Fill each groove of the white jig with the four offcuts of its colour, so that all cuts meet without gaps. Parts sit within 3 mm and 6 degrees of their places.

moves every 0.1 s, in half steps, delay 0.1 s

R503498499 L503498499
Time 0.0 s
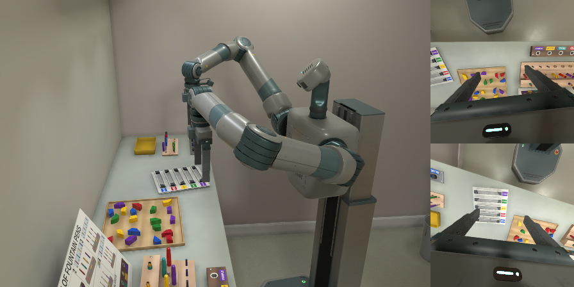C522 R475647656500600500523500403128e532566718 L489647548500600500523500403128e528592474

B500500497
B500498489
B500496478
B501494467
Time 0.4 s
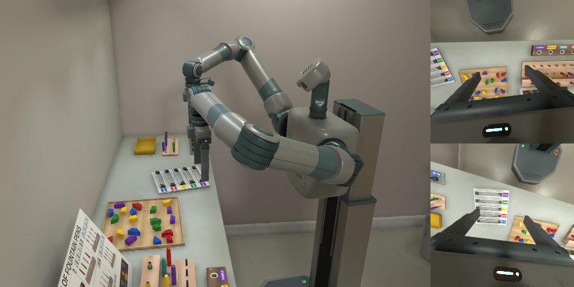C522 R477647659500600500521500402128e534566720 L487647551500600500521500402128e526592476

L503498504 B501493456
B501492447
B501491439
B501489432
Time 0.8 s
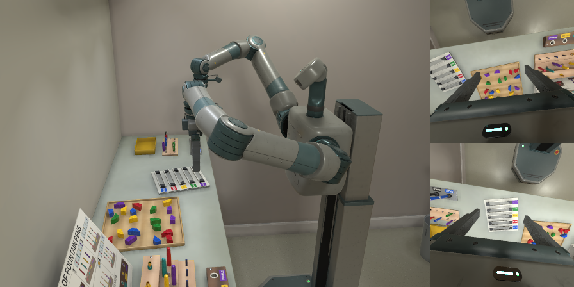C522 R486647680501600500507500400128e549566731 L481647572500600500507500400128e511592490

B500488427
B500487423
B501487421
B501487420
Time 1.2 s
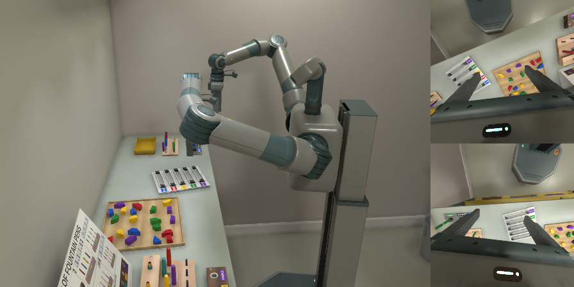C522 R506647711500600500485500401128e578566746 L478647606500600500485500401128e489592518

B501488421
B501488424
B501489429
B500490435
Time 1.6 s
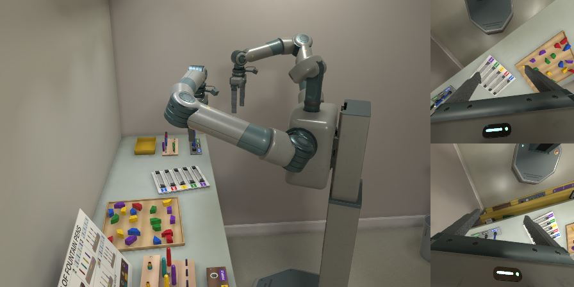C522 R534647737500600500462500407128e613566754 L483647641500600499462500407128e473592554

B500491442
B501492450
B501493459
B500495470
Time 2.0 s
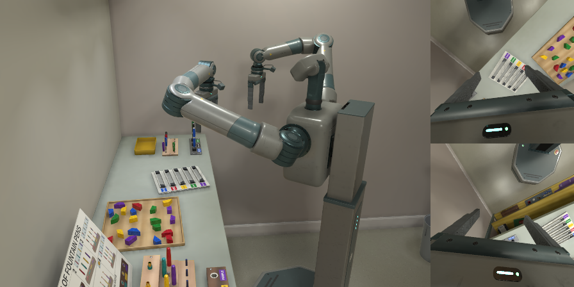C522 R558647751500600500448500415128e640566755 L491647665500600499448499415128e467592583

B500497482
B500499492
hold
hold
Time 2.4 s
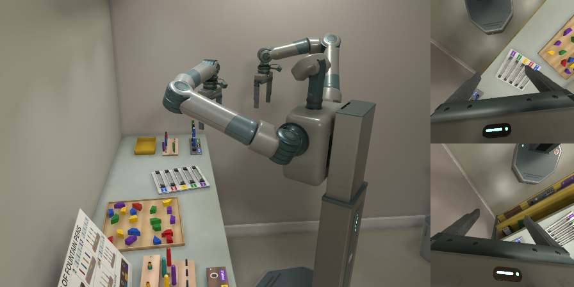C522 R565647755500600500444500417128e649566754 L494647672500600499444500417128e466592593

hold
hold
L494494486500498500460
L483490467500496500460
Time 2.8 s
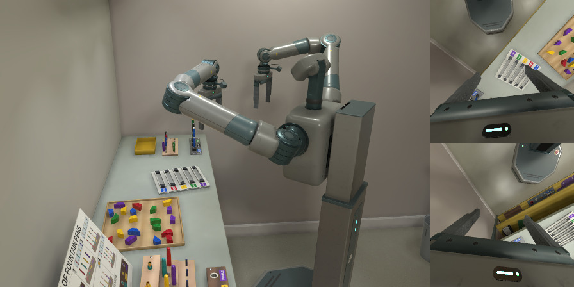C522 R565647754500600500444500417128e649566754 L494647672500600500444500417128e466592593

L467490444500494500460
L457494428500492500460
L448500416500492500460
L445504408500490500483e488520403
